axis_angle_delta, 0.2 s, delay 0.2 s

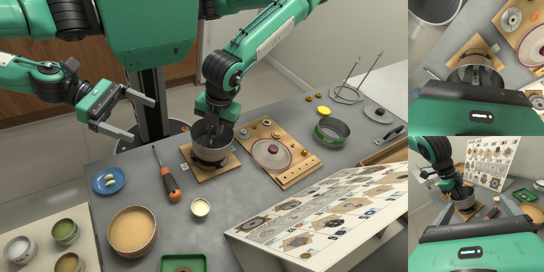R 507 -168 183, 63 73 -26, 76 -65 0, 110. L 540 22 75, 0 0 -100, 79 61 0, 15. Base. Camera 906 -230 550, -58 35 -74, 46 89 6

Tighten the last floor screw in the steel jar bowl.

right position: 0.0 0.0 0.0
left position: -0.2 0.2 -1.1; rotation: -0.01 0.01 1.00 29.1
base: 0.0 0.0 0.0
